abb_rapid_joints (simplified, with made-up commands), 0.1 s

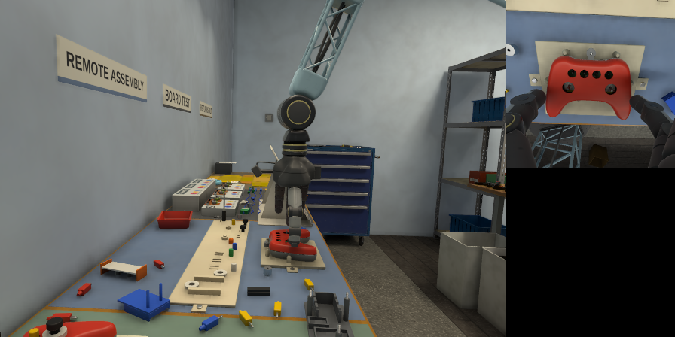R joints 58 47 17 116 -36 22 96, 470 -399 870, -1 0 -100, -30 -95 1, 121, tips 0 -76 177, 30 124 157, 0 68 178, -30 124 157. Torso joints 615. Camera 775 347 1103, -26 -96 -11, -97 26 3
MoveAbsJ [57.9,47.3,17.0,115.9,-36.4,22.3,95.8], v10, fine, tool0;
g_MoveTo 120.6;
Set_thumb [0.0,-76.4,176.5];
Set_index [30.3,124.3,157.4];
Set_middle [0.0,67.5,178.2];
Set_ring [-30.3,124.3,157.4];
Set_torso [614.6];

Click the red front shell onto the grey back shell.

MoveAbsJ [57.9,46.7,17.1,116.1,-36.2,22.7,95.6], v30, fine, tool0;
g_MoveTo 104.8;
Set_thumb [0.0,-69.4,175.5];
Set_index [30.3,124.8,156.9];
Set_middle [0.0,55.6,178.2];
Set_ring [-30.3,124.8,156.9];
